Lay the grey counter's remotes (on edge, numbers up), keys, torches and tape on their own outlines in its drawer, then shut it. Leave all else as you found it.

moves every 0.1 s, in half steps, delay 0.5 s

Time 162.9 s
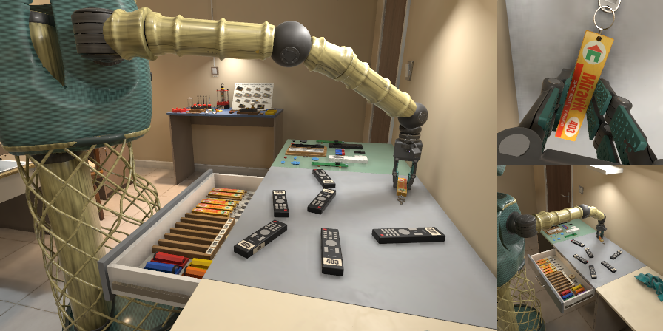C518 R633595492500600500411500545030e527485467

R391472527500464502500e475406443
R380492531500456502500e473422448
R375498534500452502500e474432455
R373500533500452502500e476442463
R373500533500452502500e476448470
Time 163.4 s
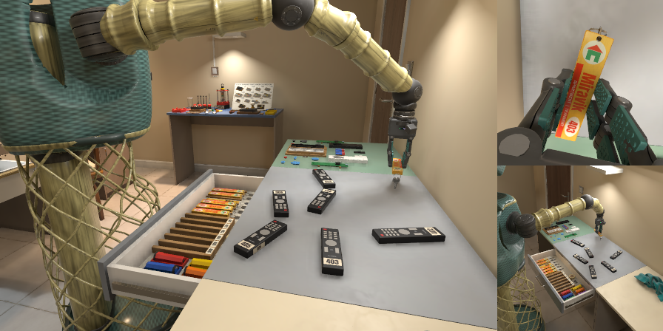C518 R624576494501600500408501539030e526463458

R373500531500450502500e479456476
R375498532499450504500e481458483
R373500531499452504500e482462488
R373500533500452502500e485464494
R373500533500452502500e487466503
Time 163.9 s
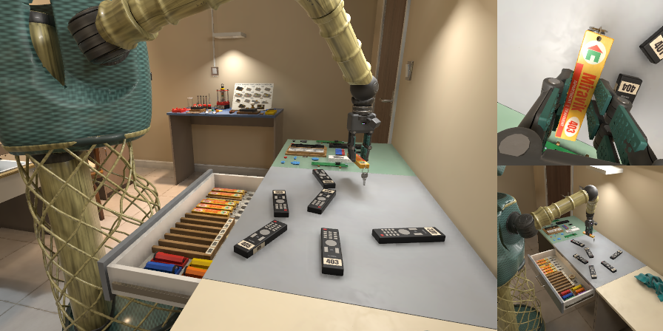C518 R588574503501600500400501493030e518438444

R375498532500452502500e489468512
R375502532500452502500e492472517
R373502533500452502500e494472525
R375500532500452502500e496474534
R375500532500452502500e497476540
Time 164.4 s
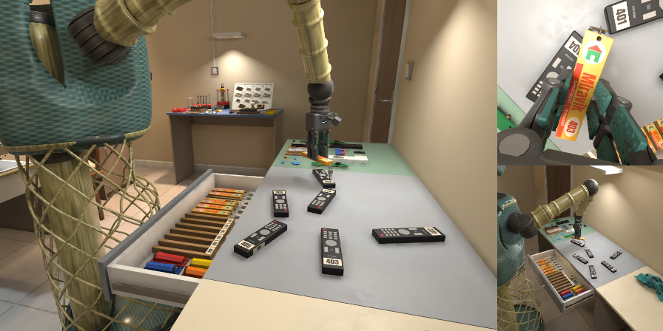C518 R557574510501600500411501454030e514429441

R377504532500454502500e500482549
R383510532500460502500e506490559
R390518529500466502500e512502561
R399530527501472502500e519522560
R418550524501480502500e529548552
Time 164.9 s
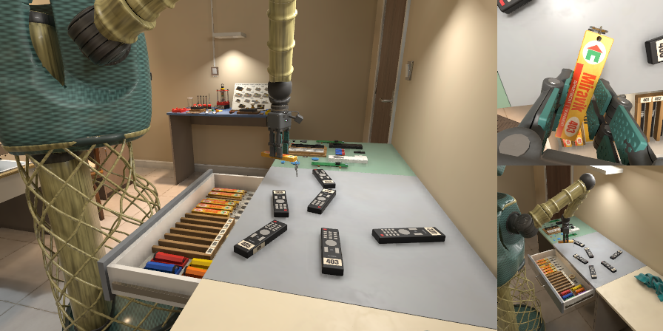C518 R524574518501600500440500420030e511420448

R452574513500488500500e538576540
R480594507
R493600502
R489592502502500500500
R474576506
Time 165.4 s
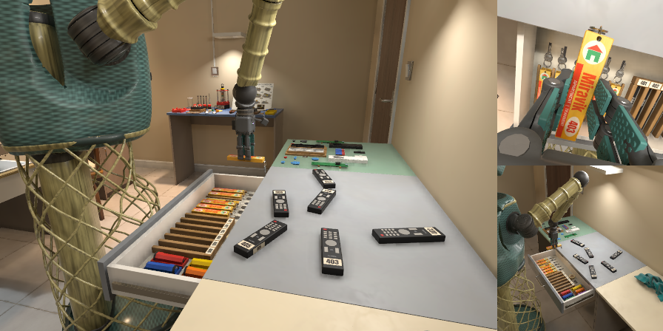C518 R494579526500600500469500405030e513419463

R460558511
R449540517
R445530516
R450532513
R461542509e505558522
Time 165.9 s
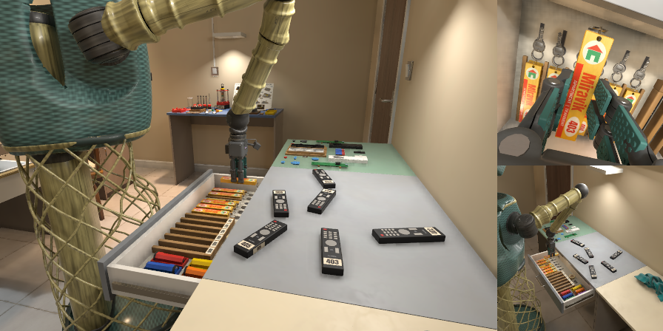C518 R487606528500600500473500404030e525448472

R471544508e505556514
R480532507e504552493
R489514504e501532486
Re500510492
R500498500
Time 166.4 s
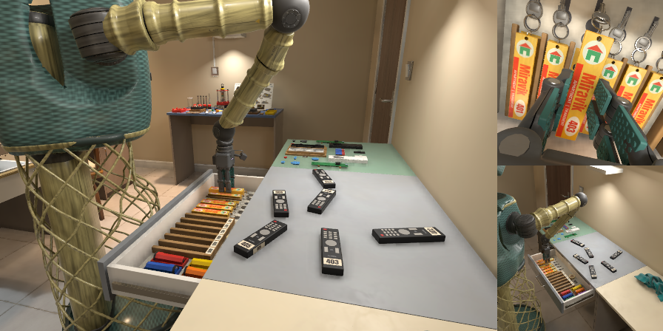C518 R474616531500600500473500404030e527466476

hold
R500502502
R499506504
R497508505500498502500
R497508505
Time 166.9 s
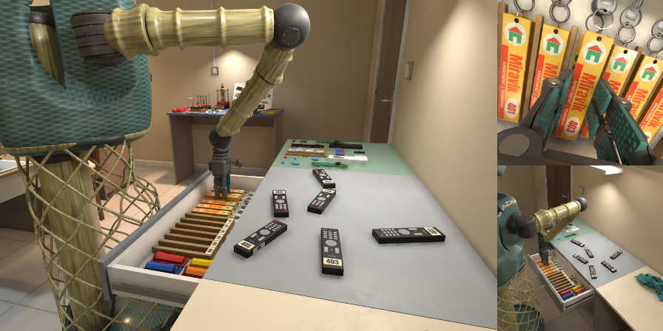C518 R472621532500600500473500404030e528473475

R497508505
R497508503
R500498500
hold
hold
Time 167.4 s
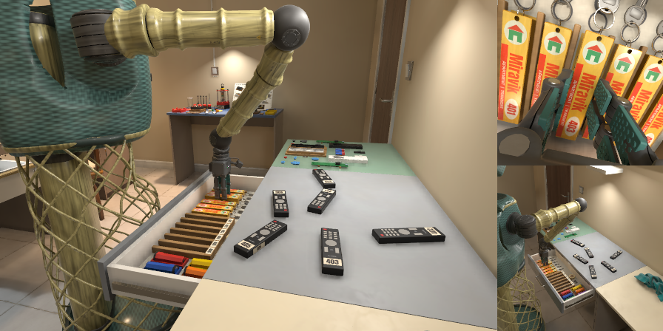C518 R471622533499600500473500404030e528474476

hold
hold
hold
R500502502
R500506502
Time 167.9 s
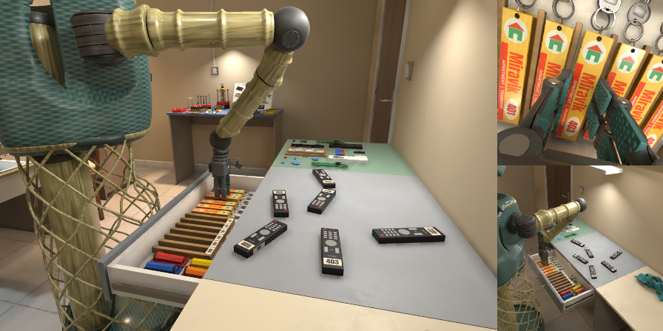C518 R471622533499600500474500404030e528475477

hold
hold
hold
hold
R500490502
R501480502
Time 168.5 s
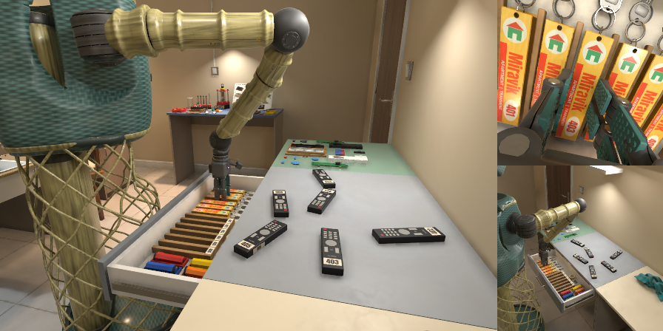C518 R471623533499600500474500404030e528475477

R501484502
hold
hold
hold
hold
R498500500
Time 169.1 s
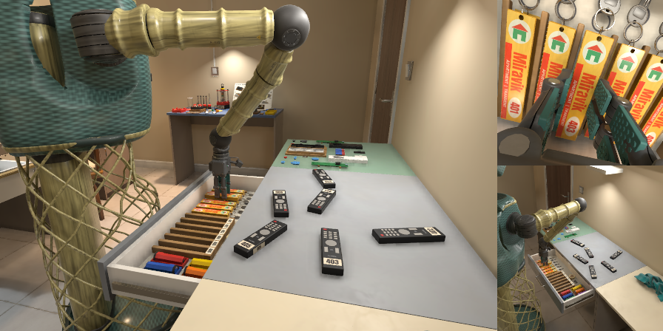C518 R471621534499600500474500404030e528473477

R498504500
R498506500
R500508500502498500500
R500510500
R500510500500500500500
R500508502
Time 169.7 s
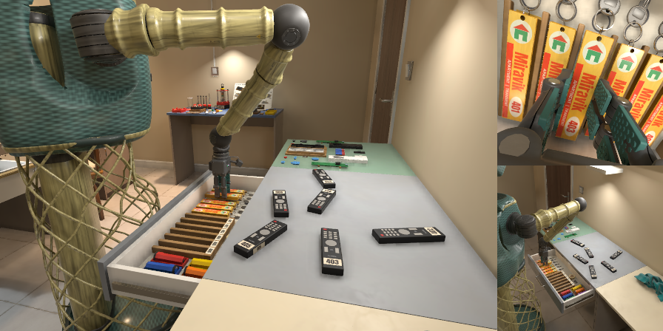C518 R471621534499600500474500404030e528473477

hold
R498498500
hold
R500500500
hold
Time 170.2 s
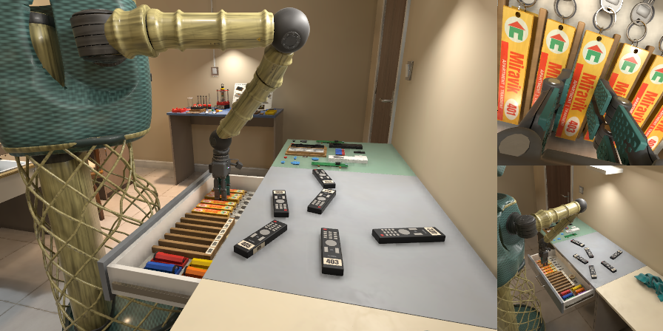C518 R471623533499600501474500403030e528476477

hold
hold
hold
hold
R500498502500500500510
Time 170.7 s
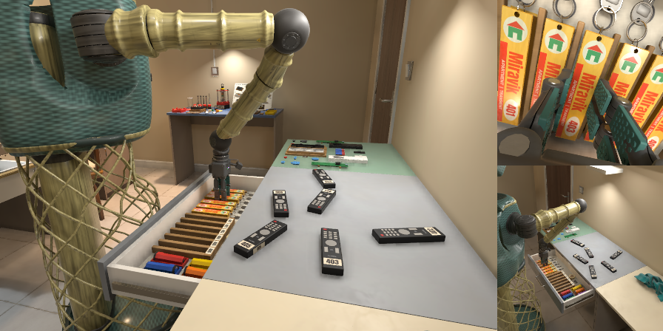C518 R471623533499600500474500403030e528476477

R500498502500500500507
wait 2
R500490500
R500466500
R510442492500498500500
R530422478500492500500
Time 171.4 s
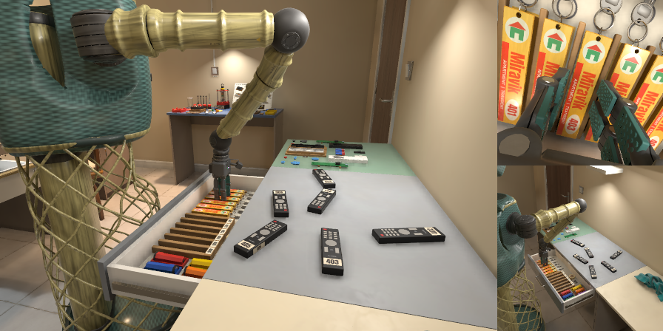C518 R471623534499600500474500403037e528476477

R550412465500486500500e483374467
R562408455500482500500
R569406453498480500500
R569406451498480500500
R574414448498482500500
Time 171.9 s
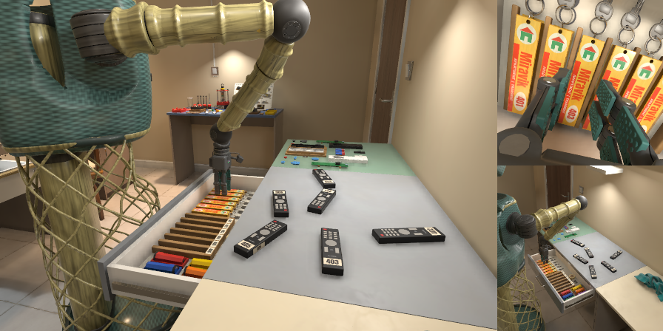C518 R473614532499600501476500403037e528469475

R584430440498480500500
R594450434498480500500
R601474430498480500500
R606492429499480498500e481482450
R606500427499480498500e491512418
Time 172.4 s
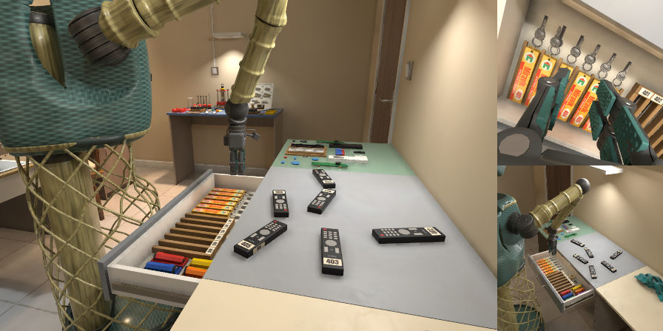C518 R490589520499600501492501400037e519432464

R602502426498482500500e493526402
R597500429499482498500e490532403
R582500440499484498500
R562500457499488498500
R539500474499492498500
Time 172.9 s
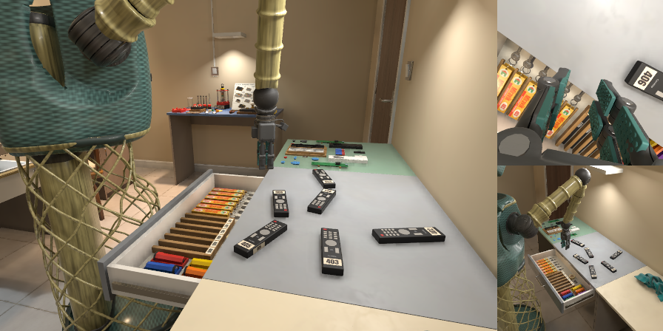C518 R516580502500600501511501401037e509413456

hold
hold
R498498501500500500500
hold
R500500500
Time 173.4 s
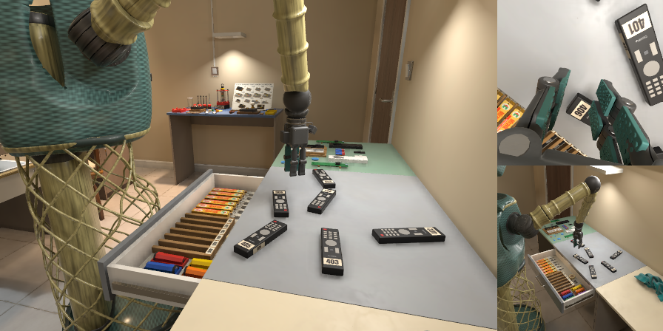C518 R539581486500600500525500403037e506421431

B500500497
B500500487
B500500472
R497498497 B500500457
R497500495 B500500445
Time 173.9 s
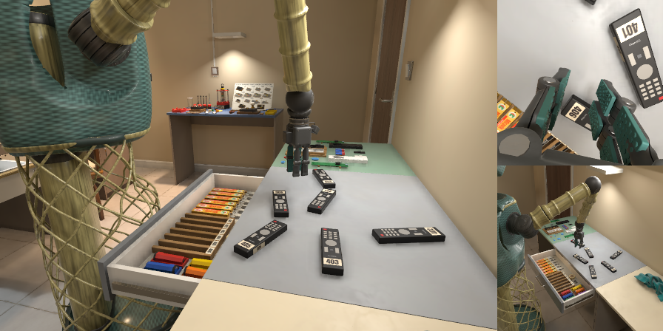C518 R539580485500600500525500403037e506421430

R499500496 B500500436
B500500431
B500500430
R498498501 B500500432
B500500438
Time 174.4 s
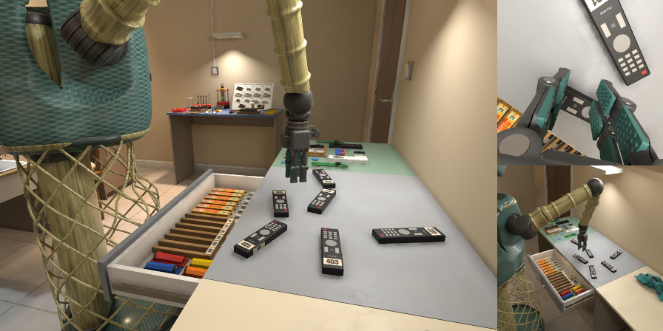C518 R534580468500600500515500401037e499421420

B500500447
B500500460
R501500504 B500500475
R503500505
R505500505
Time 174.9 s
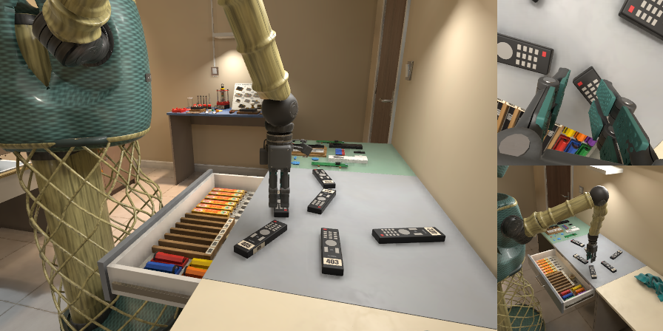C518 R515581426500600501490501401037e468421388

hold
R500498502
hold
hold
hold
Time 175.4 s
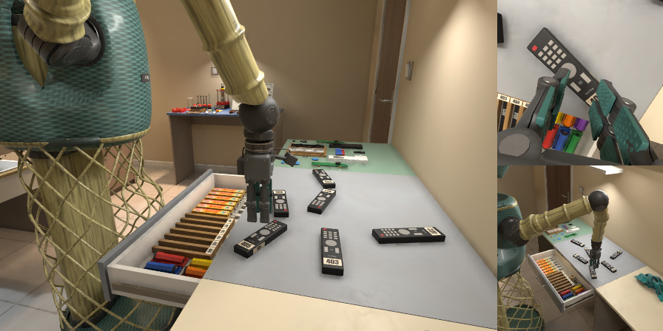C518 R505581411500600501480501402037e451421376

R497500497500484500520
R490502491500468500500
R483506484500450500500e478516472
R480508481498436500500e472520464
R480508479498428500500
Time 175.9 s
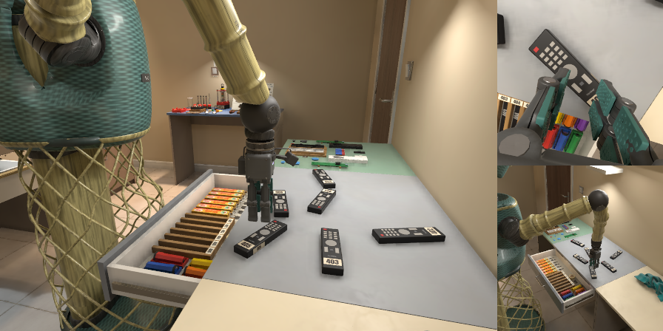C518 R505580411500600500480500402037e451421376

R480508479500426500500
R480508481500430500500e470518470
R480506481498434500500e473514475
R483504484498448500500e478510480
R490504489500464500500
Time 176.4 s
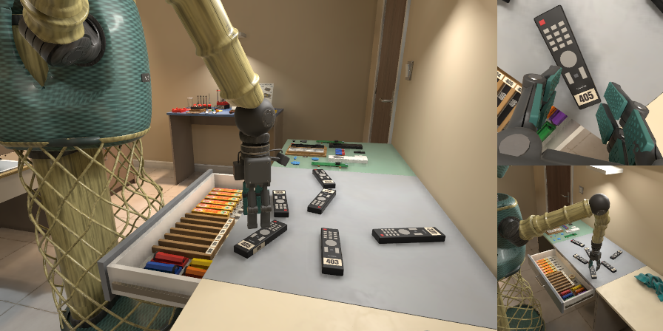C518 R501582407500600500529500404057e445425369

R495502497500480500500
hold
hold
hold
R500520502
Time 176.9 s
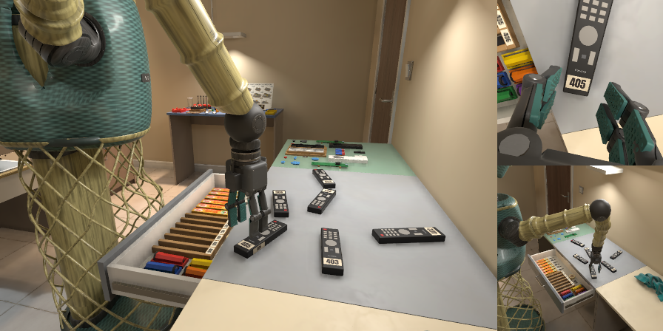C518 R497584402500600500572500430057e440428363

R499542504
R499550506e533532508
R501546504e528532505
R500540502e523528506
R498532501e518520504
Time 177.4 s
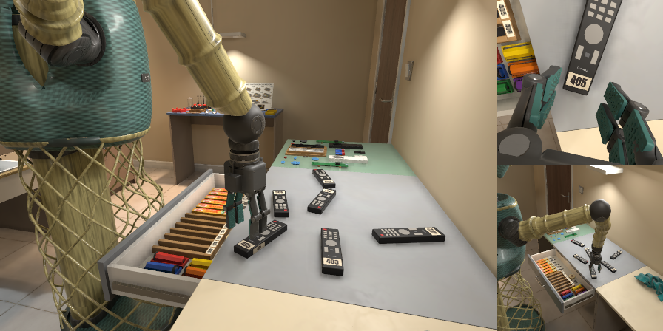C518 R496584402500600500576500435057e439428363

R500516502
hold
R500500500
hold
hold
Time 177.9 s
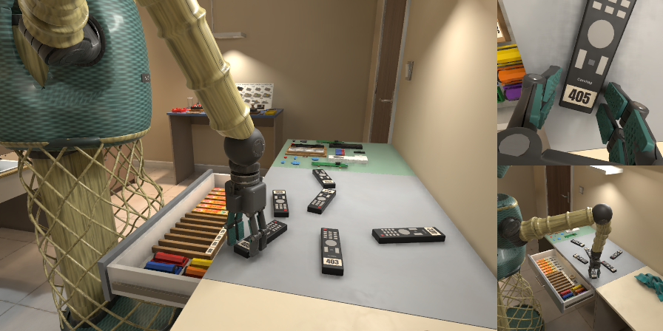C518 R496597403500600500576500435057e446436365

hold
R500498502500500500478
hold
hold
hold
hold
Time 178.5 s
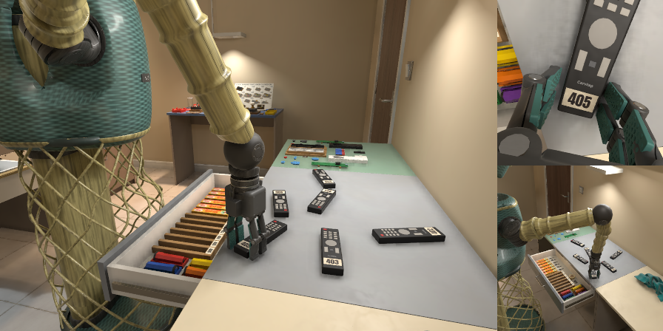C518 R496598403500600500576500435057e448437365

hold
R500488500
R500466500
R494446507498508500500
R483436521497522497500e474450506
R474444531493534494500e481452510
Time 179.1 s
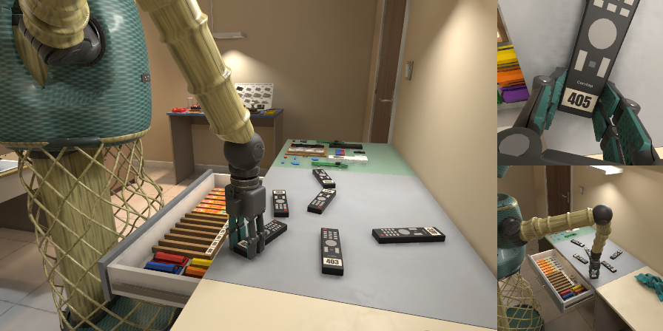C518 R496598403500600500576500435044e448437365

R466460537491544494500e483472502
R464474541491550494500e492488500
R462482540485548492500e508494510
R462484538479546493500e526496521
R464488537469540491500e551504537
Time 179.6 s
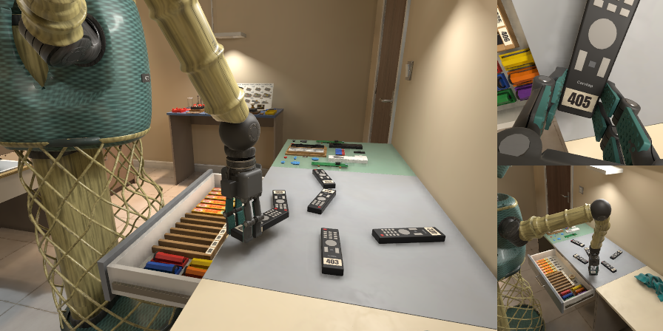C518 R494587405502600498568497427044e443429365

R470494532454530487500e594512572
R476502525442518486500e633524608
R483506521439510487500e643536631
R486506517439506489500e639552642
R482508514439506489500e630566653
